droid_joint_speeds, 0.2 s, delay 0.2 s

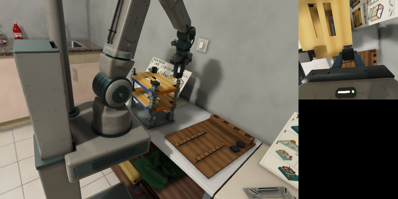R joints -6 10 7 117 7 43 -81, 489 116 317, 15 14 -98, 99 -3 15, 34. Torso joints 597. Base. Camera -148 -513 604, 52 71 -47, 83 -54 11

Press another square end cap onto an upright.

[0.00, 0.05, 0.00, 0.06, 0.01, -0.11, -0.02, 0.78, 0.000, 0.000, 0.000, 0.00]
